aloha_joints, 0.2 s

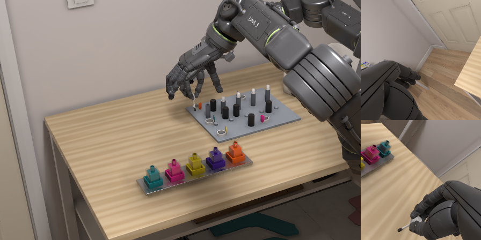R joints 103 49 -114 82 115 -42 -24, 611 -229 145, 0 0 -100, 69 72 0, 3, tips 13 31 105, 20 46 106, 6 48 106, -8 35 50, -18 34 46. L joints 166 45 -131 117 104 -81 78, 433 216 412, 0 0 -100, -93 -38 0, 81, tips 13 10 103, 18 -89 104, 3 -90 105, -11 -90 102, -24 -88 86. Torso joints 686. Base. Camera 34 1256 993, 33 -80 -51, -93 -36 -4
[2.895, 0.786, -2.288, 2.047, 1.822, -1.420, 1.361, 1.00, 0.013, 0.010, 0.103, 0.018, -0.089, 0.104, 0.003, -0.090, 0.105, -0.011, -0.090, 0.102, -0.024, -0.088, 0.086, 1.793, 0.854, -1.991, 1.428, 2.004, -0.732, -0.420, 0.04, 0.013, 0.031, 0.105, 0.020, 0.046, 0.106, 0.006, 0.048, 0.106, -0.008, 0.035, 0.050, -0.018, 0.034, 0.046, 0.686, 0.000, 0.000, 0.000]

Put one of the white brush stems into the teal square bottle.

[2.896, 0.787, -2.287, 2.047, 1.823, -1.421, 1.361, 1.00, 0.013, 0.010, 0.103, 0.018, -0.089, 0.104, 0.003, -0.090, 0.105, -0.011, -0.090, 0.102, -0.024, -0.088, 0.086, 1.828, 0.702, -2.046, 1.460, 1.933, -0.650, -0.207, 0.00, 0.014, 0.038, 0.102, 0.020, 0.042, 0.104, 0.005, 0.043, 0.104, -0.008, 0.035, 0.049, -0.018, 0.034, 0.046, 0.686, 0.000, 0.000, 0.000]
